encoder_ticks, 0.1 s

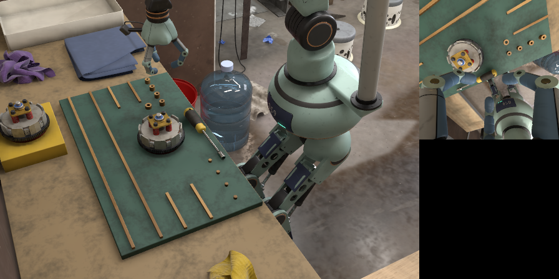R joints 8 7 106 1 58 138, 415 -61 217, 0 0 -100, -84 -55 0, 50, tips 0 -33 134, 28 16 134, -29 17 134. Torso joints 228. Base. Camera 785 989 940, -33 -67 -67, -90 44 0
2144,2123,3251,2065,2708,3616,50,0,-33,134,28,16,134,-29,17,134,228,0,0,2048

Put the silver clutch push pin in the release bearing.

done
